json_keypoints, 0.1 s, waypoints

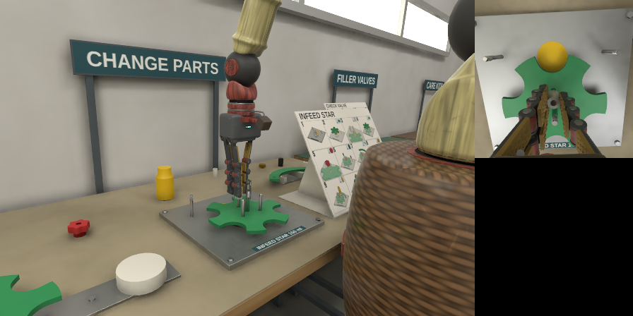R 457 -81 908, 0 0 -100, -42 -91 0, 16. Base. Camera 182 525 1140, 41 -88 -23, -90 -43 2
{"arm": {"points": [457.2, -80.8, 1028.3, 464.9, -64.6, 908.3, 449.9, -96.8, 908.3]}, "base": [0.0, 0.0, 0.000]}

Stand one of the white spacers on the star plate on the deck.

{"arm": {"points": [456.9, -80.2, 1018.2, 463.5, -67.6, 898.2, 451.3, -93.5, 898.2]}, "base": [0.9, 0.1, 0.000]}
